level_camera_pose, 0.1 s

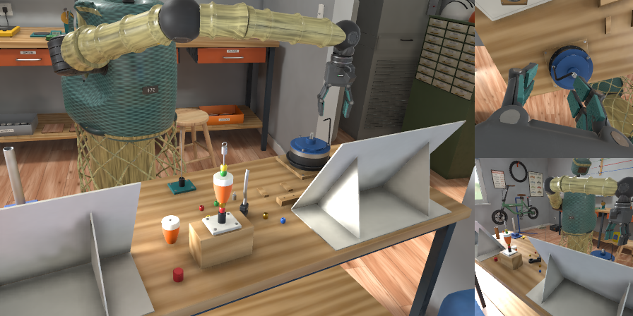R 326 410 1220, 1 100 0, -100 1 8, 67. Camera 613, 2 44 90, 100 -5 0
R582603555501600500400501508067

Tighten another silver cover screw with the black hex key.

R582603555500600500406500465067
